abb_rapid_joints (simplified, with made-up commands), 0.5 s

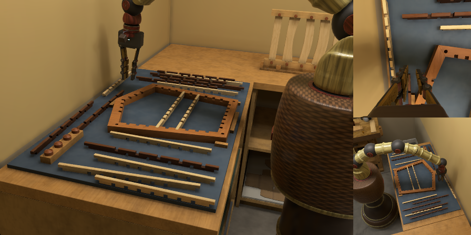R joints 12 53 18 54 2 52 71, 807 -151 90, 6 2 -100, -99 -11 -6, 20. Torso joints 249. Base. Camera 181 1062 537, 29 -86 -42, -94 -34 4
MoveAbsJ [11.7,52.8,17.8,53.6,2.2,52.1,70.8], v10, fine, tool0;
g_MoveTo 20.2;
Set_torso [248.8];
Set_base [0.0,0.0,0.0];

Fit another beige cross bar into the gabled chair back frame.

MoveAbsJ [13.4,71.1,6.8,33.3,2.4,62.9,68.8], v200, fine, tool0;
Set_base [0.0,0.1,0.0];
